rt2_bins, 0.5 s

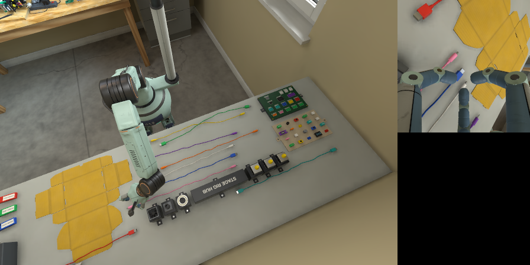R 502 -195 92, -10 -59 -80, -91 -26 31, 25, tips 0 -21 133, 18 10 133, -17 10 133. Base. Camera 742 89 1019, -42 13 -90, 38 92 -4

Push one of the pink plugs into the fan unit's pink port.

0 140 113 76 129 127 129 210 128 128 128 128 128 128 128 128 128 128 128 128
